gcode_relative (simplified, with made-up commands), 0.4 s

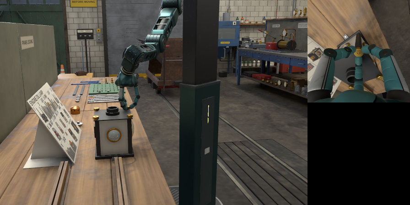R -70 485 183, 0 0 -100, -98 20 0, 17, tips 0 -17 151, 14 8 151, -15 9 152. Base. Camera -1083 1362 517, 68 -70 -23, -72 -69 -1

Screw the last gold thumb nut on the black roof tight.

G91 G1 X-0.2 Y0.2 Z0.6 A0.0 B0.0 C12.4 S20.2
M100 (thumb) 0.0 -25.5 14.9
M100 (index) 31.9 17.5 23.7
M100 (middle) -32.4 18.0 24.4
